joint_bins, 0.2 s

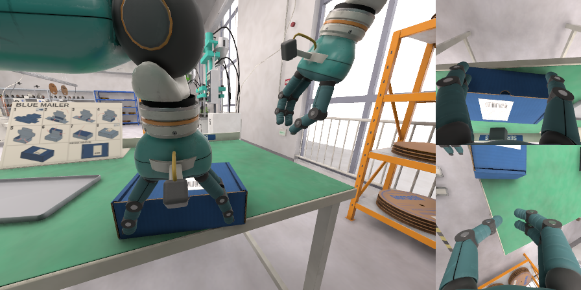R joints 115 85 -93 122 92 -60 61, 483 -215 207, 37 17 -91, 93 0 37, 20, tips 0 -19 145, 12 18 146, -12 18 146. L joints 92 37 -75 116 71 -90 12, 401 11 71, 21 1 -98, -6 100 -1, 126, tips 0 75 146, 12 -74 147, -12 -74 146. Torso joints 460. Base. Head -9 14. Camera 199 -14 236, 96 -15 -24, -16 -99 0

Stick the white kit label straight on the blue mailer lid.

128 128 128 128 127 128 128 39 128 128 128 128 128 128 128 128 128 124 127 124 120 122 133 122 255 128 128 128 128 128 128 128 128 128 128 128 128 128 128 128
